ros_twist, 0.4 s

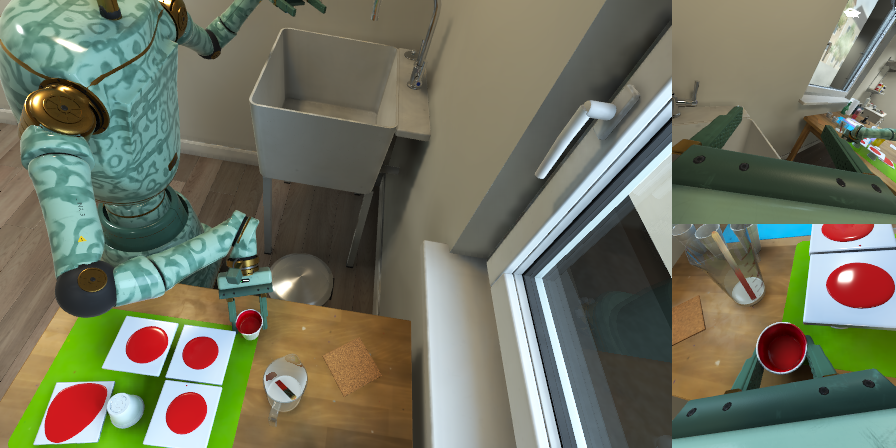R 482 -422 37, 24 -67 -70, -94 -33 0, 52. L 453 435 354, 75 -65 -7, -64 -76 13, 110. Camera 613 -765 849, 2 63 -77, 99 11 12

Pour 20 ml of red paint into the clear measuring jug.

right_twist: {linear: {x: -0.003, y: 0.023, z: 0.103}, angular: {x: 0.00, y: 0.01, z: 0.00}}
right_gripper: {position: 0.048}
left_twist: {linear: {x: 0.000, y: 0.000, z: 0.000}, angular: {x: 0.00, y: 0.00, z: 0.00}}
left_gripper: {position: 0.110}
